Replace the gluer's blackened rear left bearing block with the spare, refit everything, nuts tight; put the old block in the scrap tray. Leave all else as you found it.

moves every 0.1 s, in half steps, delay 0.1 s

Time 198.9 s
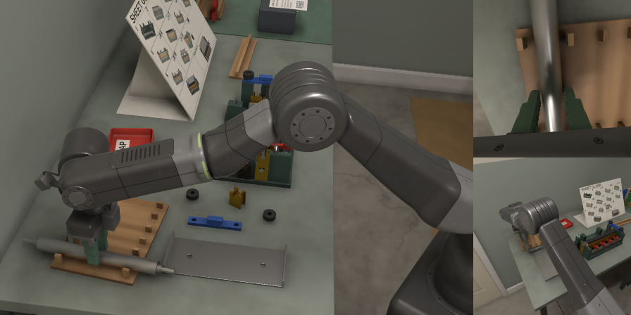C538 R449717452500600500522500598042e535622442

hold
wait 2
R503474500
R509450505500500500493
R534434529498498501500
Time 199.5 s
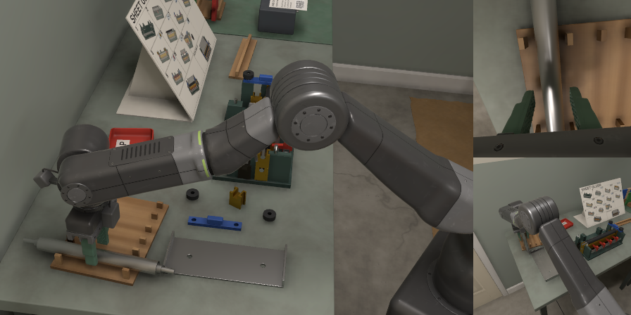C538 R450712452500600500522500598042e536620442

R562438555
R583446574500496500500
R591460578
R594466581500496500500
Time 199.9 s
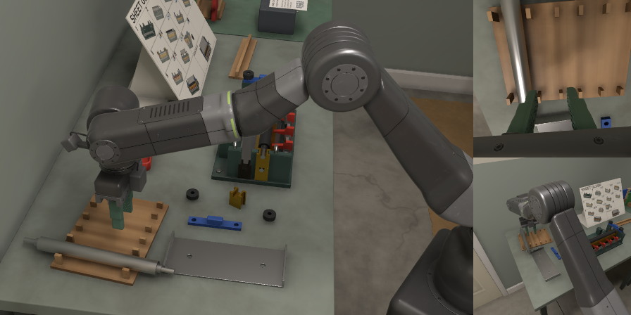C538 R465702466500600500519500598035e549605449

R595470583500496500500
R596472584502496499500
R595474583502496499500
R595476583
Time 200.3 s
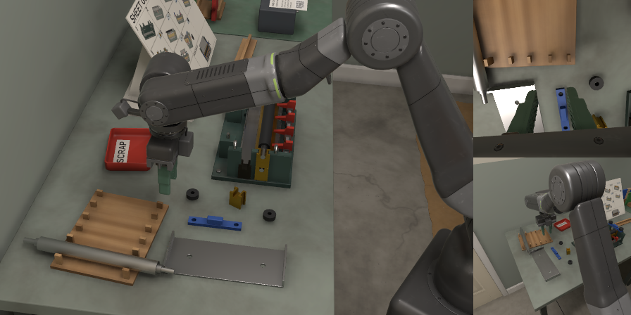C538 R484696484500600500516500599035e562593457

R593476584500496500500
R594476586
R596476584502496499500
R595480583502496499500
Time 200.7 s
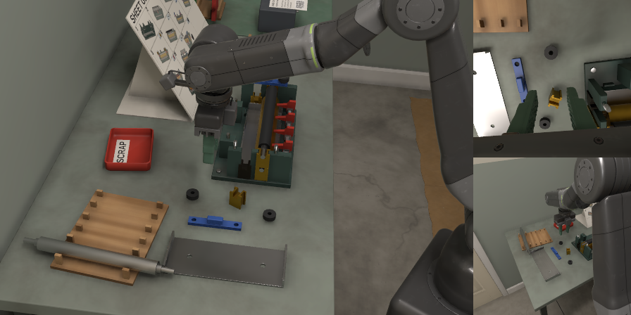C538 R504691502499600500514500599035e575586464

R588488578502496499500
R564510557
R538528531
R516524513500498500500
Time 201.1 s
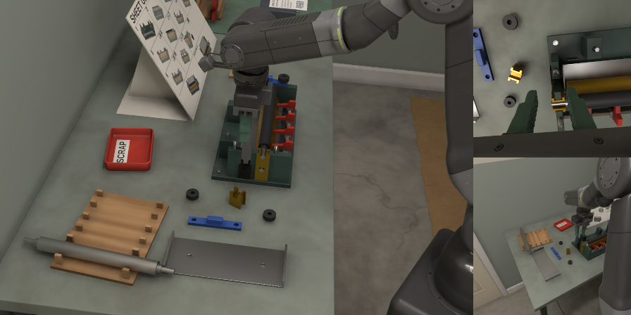C538 R517693514500600500512500599035e581584468

hold
hold
hold
hold
R501514502
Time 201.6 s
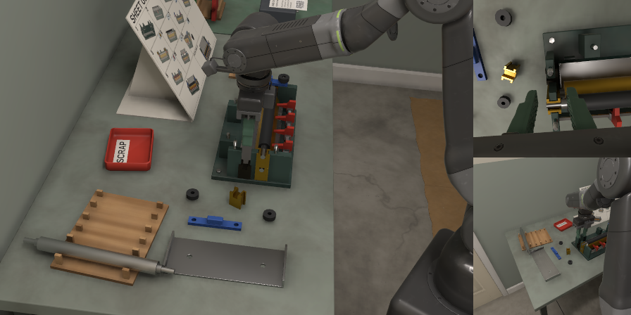C538 R518694515500600500511500599035e581584469

R501532502500500497500
R503546500
R502550499500500500500
R503550500
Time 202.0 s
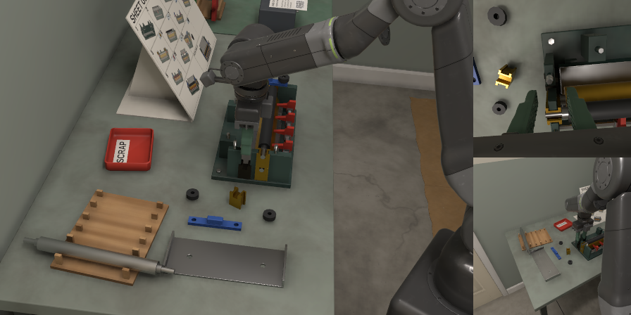C538 R518704515501600500511500599035e576587471

R503546500
R503536500
R503526500
R503520500
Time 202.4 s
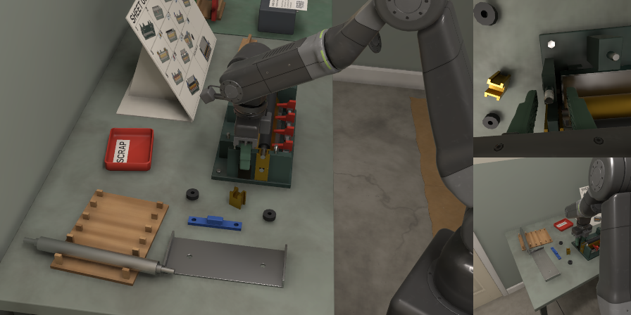C538 R518711515501600500511500599035e572590473

R503518500
hold
hold
hold
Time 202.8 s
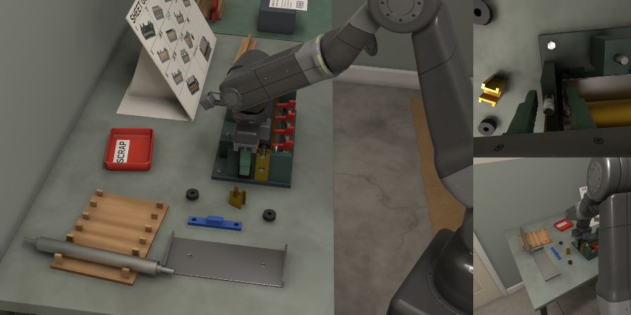C538 R518713515501600500511500599035e571591473

R503500500500500500465
hold
hold
hold
hold
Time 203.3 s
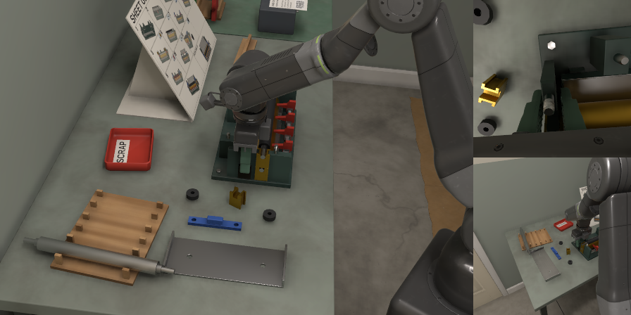C538 R518714515501600500511500599021e571591473

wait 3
R503478500
R503456500
R503428500
R500408500
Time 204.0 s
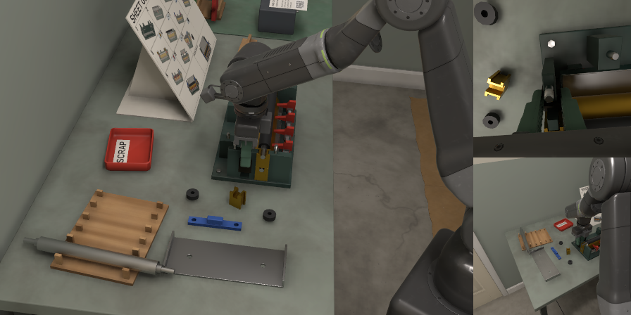C538 R518703515501600500511500599021e575588471

R502396499
R494398502500494500500
R462430513500466500500
R422470524499436498500
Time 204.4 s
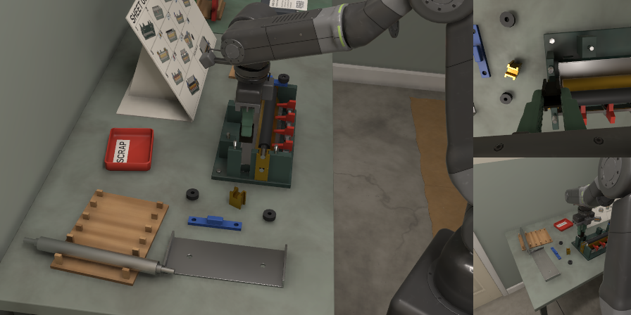C538 R514686515500600501501499600021e581584468

R397506531499426498500
R394524534498428501500
R394532534500434503500
R393536532501436502500
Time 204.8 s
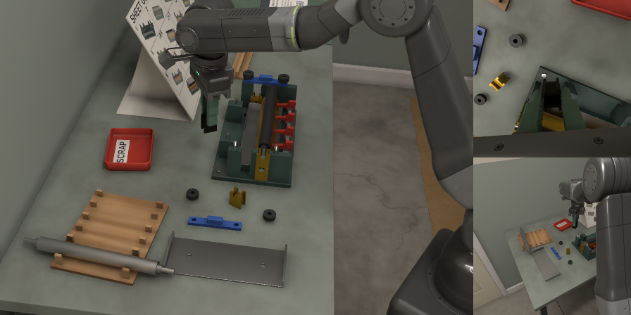C538 R492689522501600500451501587021e563596475

R393538532501436502500
R394540531500438503500
R395538533500440503500
R400536532501442502500
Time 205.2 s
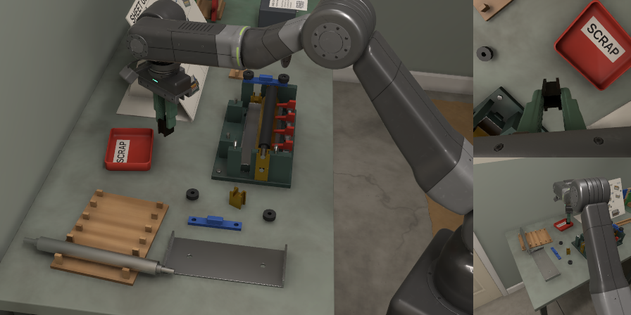C538 R468698529501600500417501556021e545617481

R422528524501454502500
R448520516500468503500
R476508509500484503500
hold
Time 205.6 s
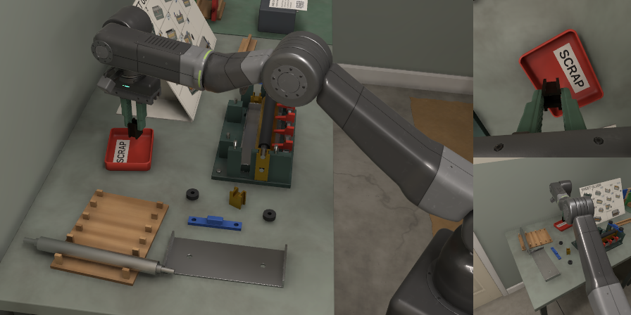C538 R456703532501600500406501533021e535634484

hold
R504498499500500500500
R503500500
R503516500
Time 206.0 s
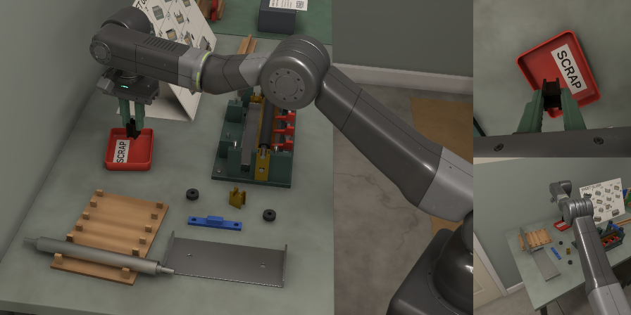C538 R456703532501600500406500533021e535634484

R504534499
R504548499
R504550499
R503542500
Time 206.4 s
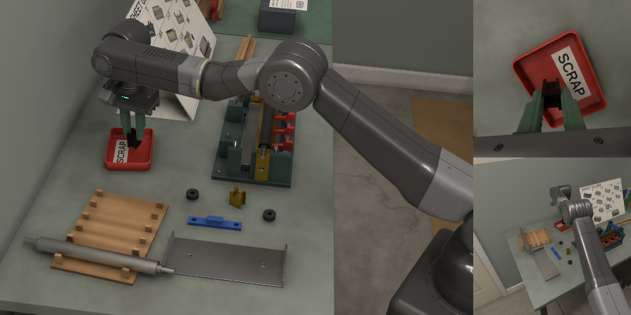C538 R456712532501600500406501533021e534636484

R503526500
R503512500
hold
hold
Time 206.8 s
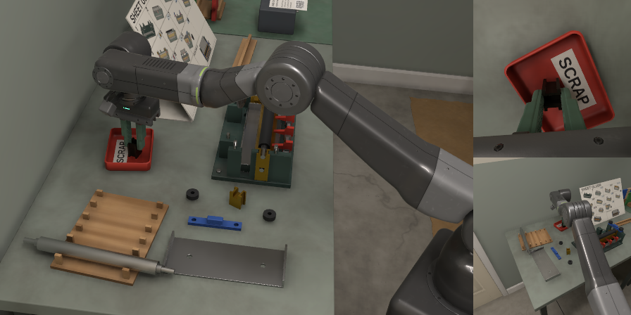C538 R456716532500600500406500533021e533637484

R503500500500500500517
hold
hold
hold
hold
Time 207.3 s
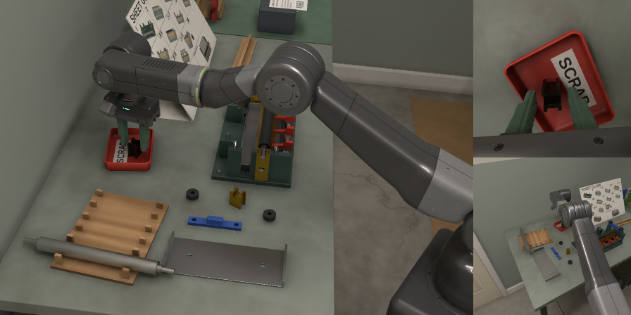C538 R456716532501600500406501533038e533638485

hold
R504476499
R506452498500494500500
R523426487500474500500
R543416473500452500500
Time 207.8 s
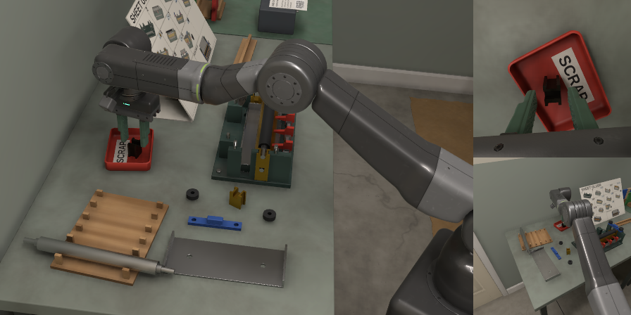C538 R457708531501600500403501526038e535632483

R569424458498440501500
R587450445500438500500
R598470440500442500500
R600482435500446500500
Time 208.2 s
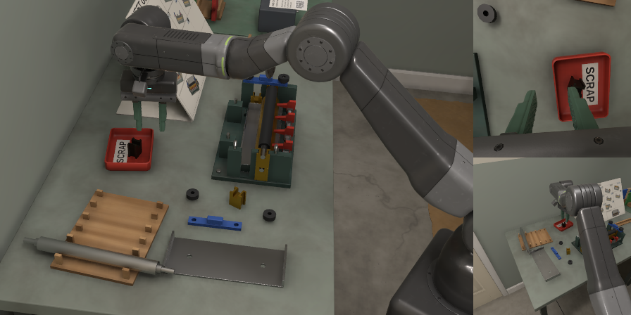C538 R471697522500600500401500487038e550608476

R600492435499448498500
R601498437499450498500
R601502437499450498500
R601508437500448500500
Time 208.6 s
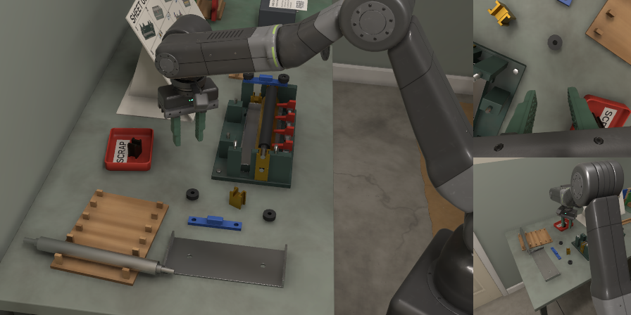C538 R492696509500600500413500451038e566592467

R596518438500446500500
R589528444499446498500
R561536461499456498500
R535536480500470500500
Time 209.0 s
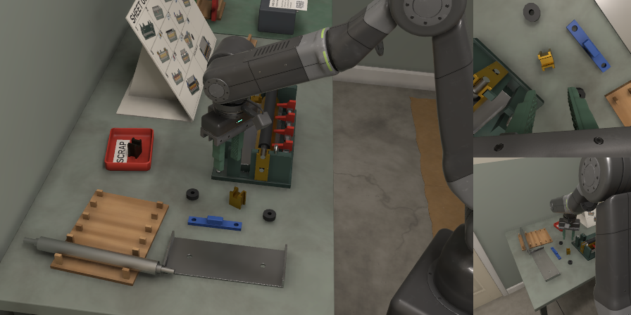C538 R511700496500600500438500421038e577585462

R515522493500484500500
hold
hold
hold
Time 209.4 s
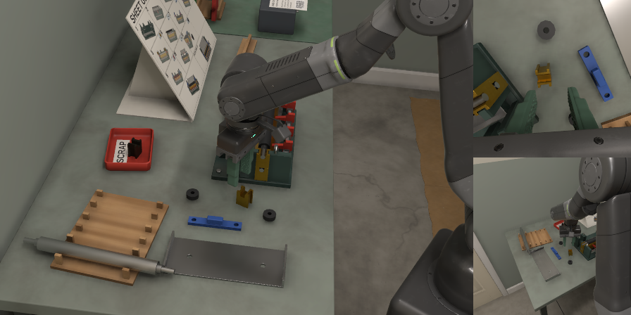C538 R514704495500600500447500415038e576585462

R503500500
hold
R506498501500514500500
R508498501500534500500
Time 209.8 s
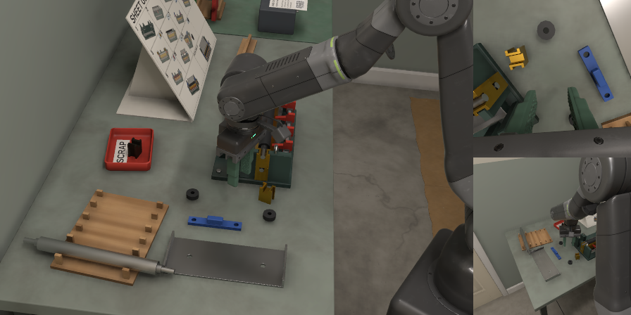C538 R514704495500600500446500416038e576585462

R512498503500560500500
R517498505500584500500
R518498506500600500500
R519498505500604500500
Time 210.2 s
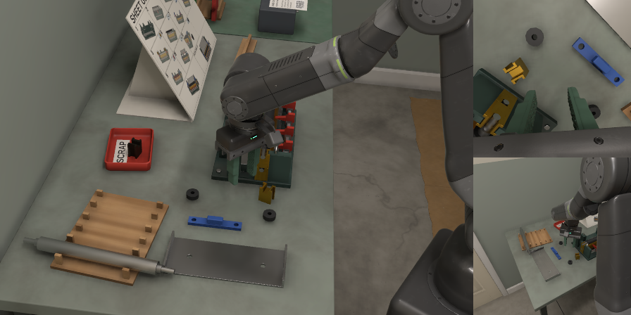C538 R516704496500600500412500452038e578585462

R521498507500604500500
R521498507500604500500
R519498505500604500500
R519498505500602500500
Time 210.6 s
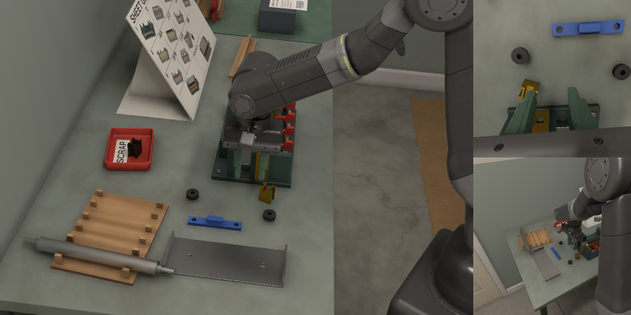C538 R520704497500600500407500536038e580583462

R519498505500602500500
R519498505500604500500
R519498505500604500500
R519498505500604500500
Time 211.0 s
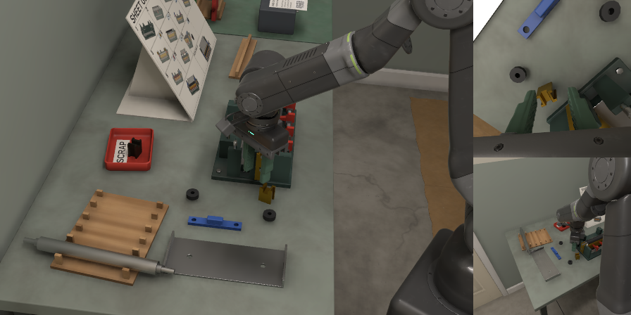C538 R524704498500600500457500590038e582582462

R519498505500604500500
R519498505500602500500
R517498505500588500500
R515498503500566500500
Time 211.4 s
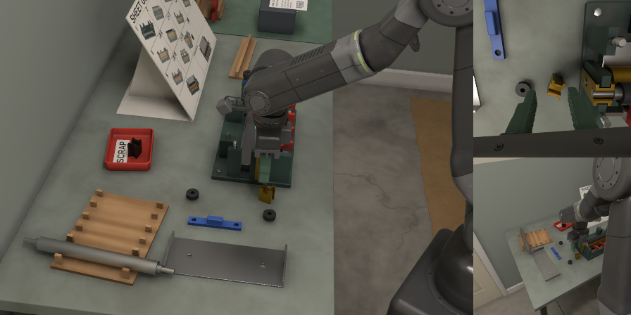C538 R527704499500600500520500598038e584582463

R510500502500540500500
R506500501500518500500
hold
R503498500
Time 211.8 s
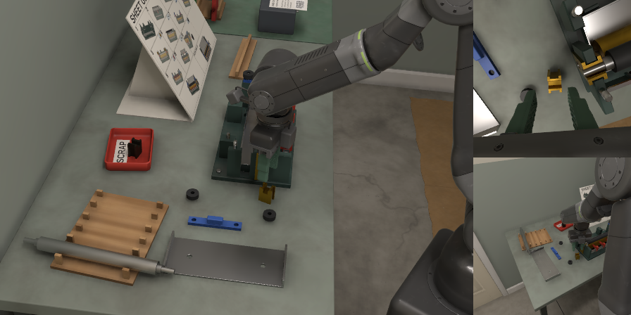C538 R528704499500600500545500589038e585581463

hold
R504508502
R505524503
R507540502
R507546502
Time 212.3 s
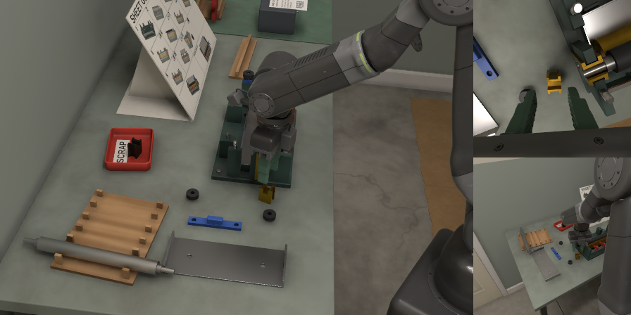C538 R529709500500600500544500590038e582583464

R507544502
R504534502
R503520500
hold
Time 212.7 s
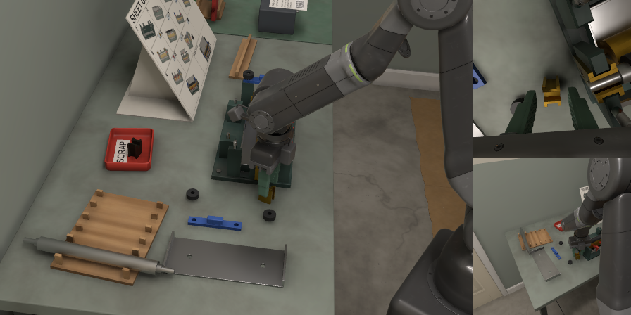C538 R529716500500600500544500590038e577586466

hold
R503498500498498501462
hold
R501498502500500500500
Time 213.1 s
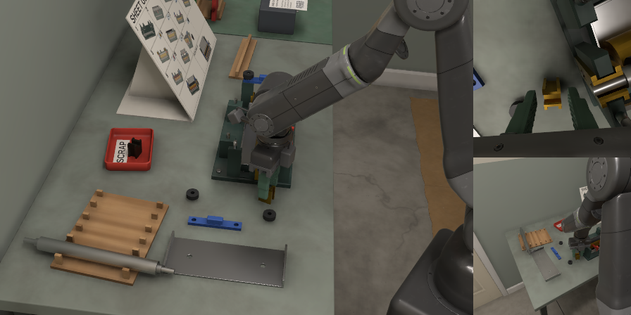C538 R529716500500600499544501590038e577586466

hold
R503500500
hold
hold
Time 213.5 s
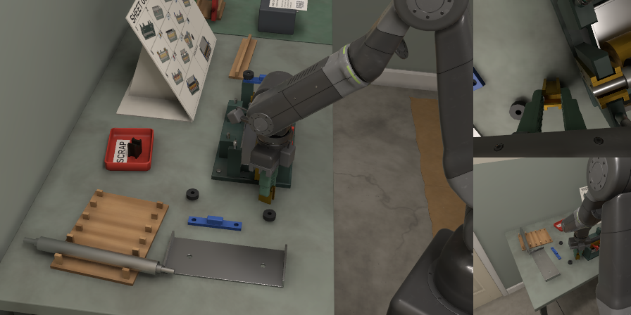C538 R529716500500600499544500590021e577586466

hold
R503480500500498500500
R503456500501494502500
R501424502501486502500
R497400505500480500500
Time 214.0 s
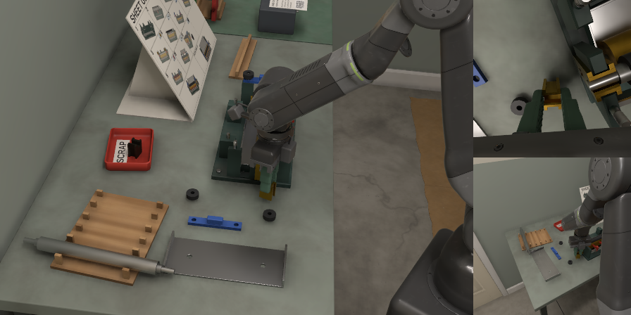C538 R529710500500600500541500591021e583582464

R491390515500476500500
R481400528500472500500
R463438550500472500500
R450478569500476500500
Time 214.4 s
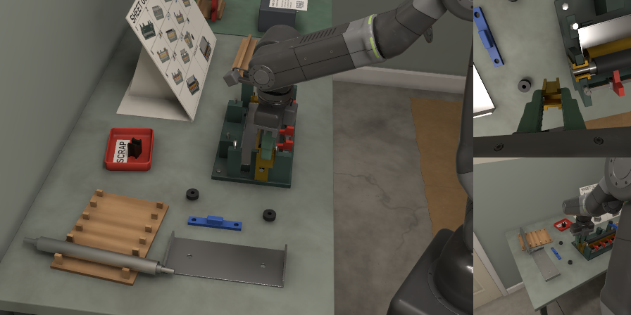C538 R526689504500600500523500597021e590580463

R456508561500482500500
R473518537500486500500
R490514513
hold
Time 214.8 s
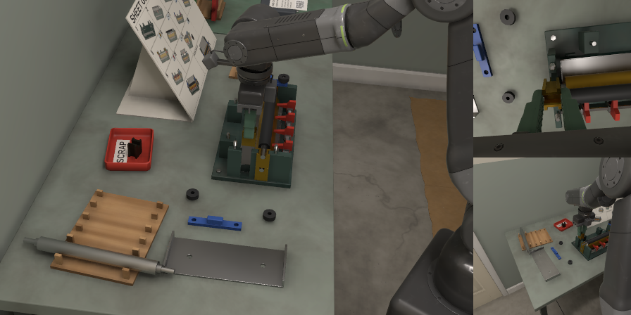C538 R517691514500600499511501599021e582584468

hold
hold
R504510502
R504522502
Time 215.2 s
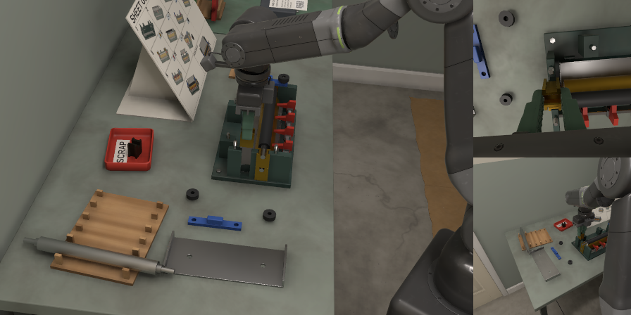C538 R517692515500600500511500599021e581584468

R504528502501502502500
R503522500
R503510500
R503502500
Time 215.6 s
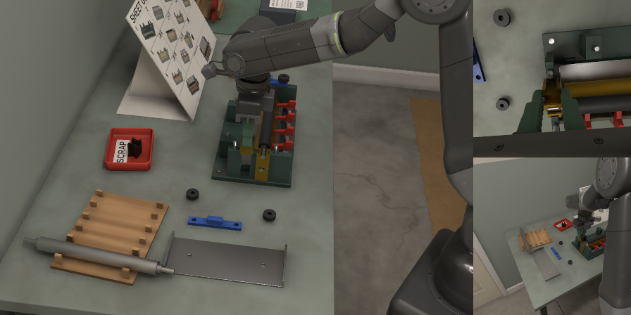C538 R518697515500600500511500599021e579585469

hold
hold
R503520500
R503542500
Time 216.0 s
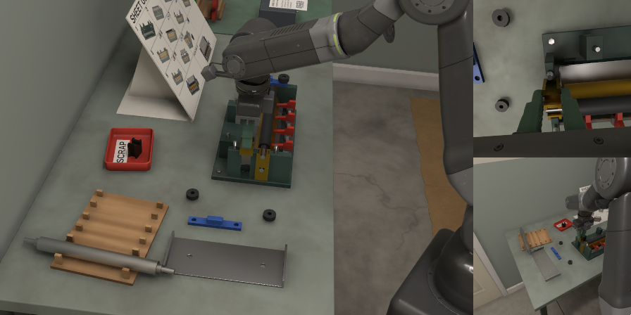C538 R518698515500600500511500599021e579585470

R501560502
R501560502
R503550500
R503534500
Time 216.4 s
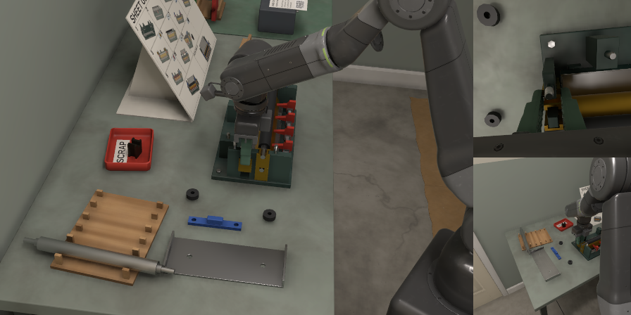C538 R518710515500600500511500599021e572590472

R503518500
R503504500
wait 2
R503500500500500500510
R503500500500500500508
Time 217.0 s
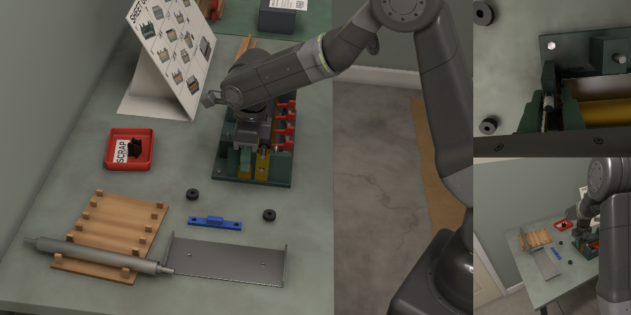C538 R518713515500600500511500599021e571590473

hold
hold
hold
hold
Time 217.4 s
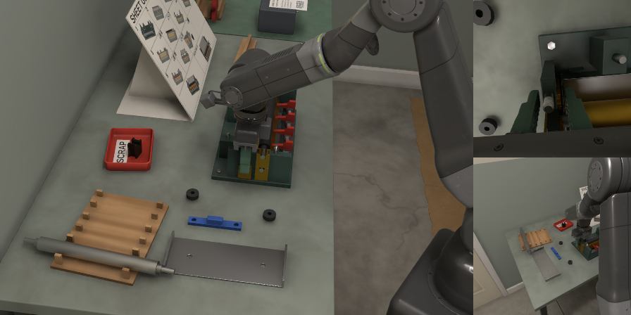C538 R518713515500600500511500599029e571590473

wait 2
R503476500
R503446500
R503412500
R496394495500500500513
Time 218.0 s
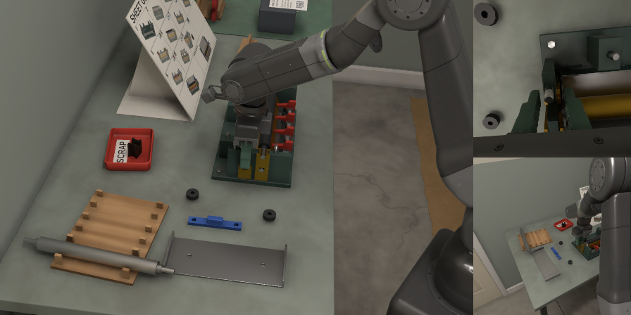C538 R518703515500600500511500599029e577587471

R469410474500502500500
R437442448499504498500
R415476430499504498500
R407494423500504500500
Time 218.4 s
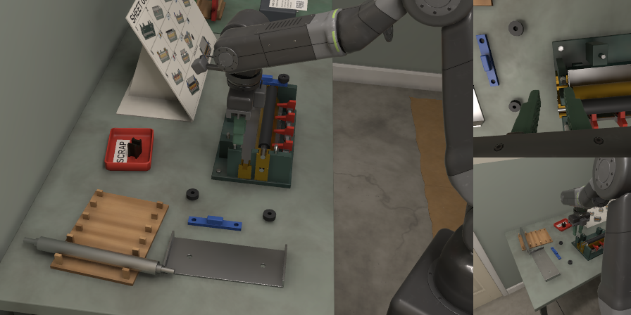C538 R508689507500600500513500599040e577586465

R405506420498504501500
R405510420498504501500
R406512421
R406510421498504501500
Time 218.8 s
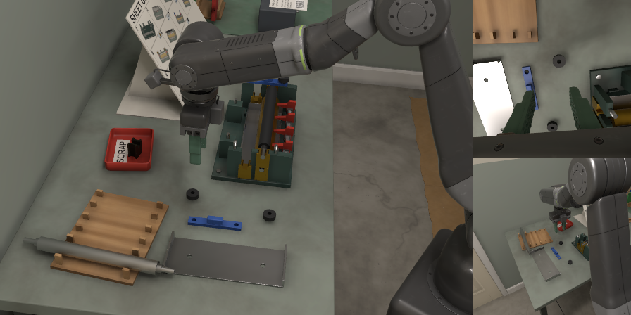C538 R485691488500600500516500599042e564592459

R406510421
R406512421500504503500
R406512421501504502500
R406510421500504500500
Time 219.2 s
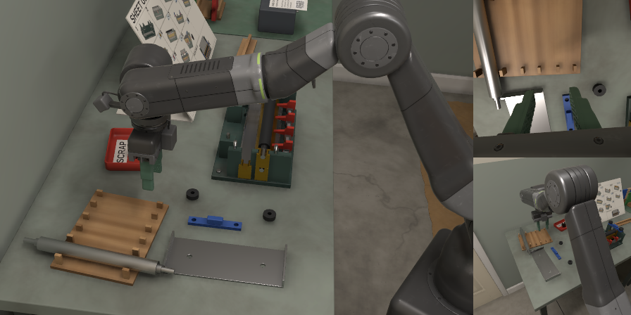C538 R465693471500600500519499598042e550603451

R407510423498504501500
R411510428
R431508443500502503500
R455506459
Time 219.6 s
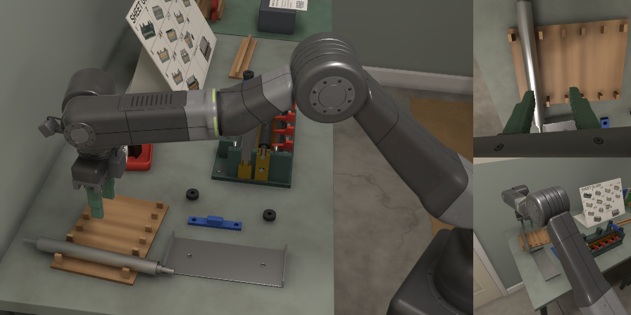C538 R448696457500600500521500598042e537619444

R479500481498502501500
hold
hold
hold
